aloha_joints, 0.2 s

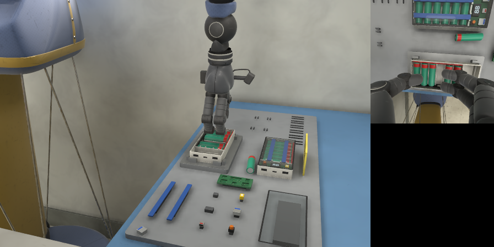R joints 104 33 -123 116 -58 -1 -94, 661 -134 71, 2 7 -100, -12 -99 -7, 37, tips 0 -31 160, 15 29 162, -15 29 162. Torso joints 731. Base. Camera 739 -1048 433, -17 92 -36, 98 18 0
[1.807, 0.584, -2.148, 2.029, -1.019, -0.020, -1.635, 0.25, 0.000, -0.031, 0.160, 0.015, 0.029, 0.162, -0.015, 0.029, 0.162, 0.731, 0.000, 0.000, 0.000]

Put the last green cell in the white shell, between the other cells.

[1.829, 0.599, -2.139, 2.027, -1.036, 0.007, -1.638, 0.45, 0.000, -0.047, 0.175, 0.015, 0.045, 0.177, -0.015, 0.045, 0.177, 0.731, 0.000, 0.000, 0.000]
